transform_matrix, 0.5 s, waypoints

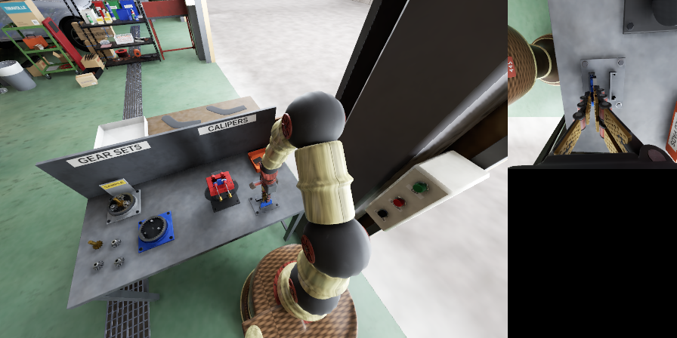R 451 -47 89, -5 0 -100, 100 7 -5, 5. Camera 48 167 931, 58 -20 -79, -32 -95 0
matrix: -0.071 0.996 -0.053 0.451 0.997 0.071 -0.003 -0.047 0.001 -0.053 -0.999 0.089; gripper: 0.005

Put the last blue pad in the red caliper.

matrix: -0.505 0.862 -0.031 0.483 0.863 0.505 -0.011 0.000 0.006 -0.032 -0.999 0.261; gripper: 0.000
